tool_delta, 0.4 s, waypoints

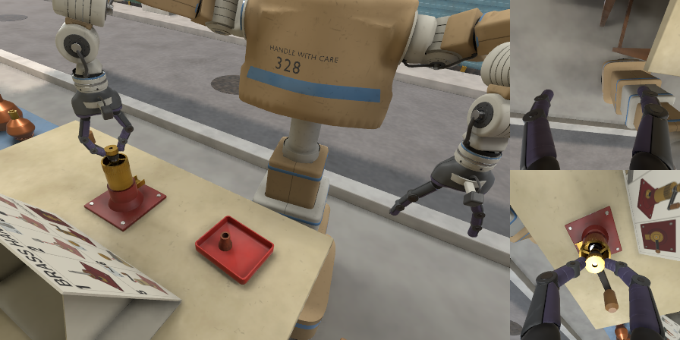R -314 389 558, 0 100 0, -81 0 -59, 23, tips 0 -20 146, 0 20 146. L 392 413 396, 0 100 0, -94 0 33, 126, tips 0 75 146, 0 -74 147. Base. Camera 1368, 4 61 79, 100 -6 0

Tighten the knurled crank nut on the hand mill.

R499501500500500470509t500495500i500505500 L500500500 B500500500
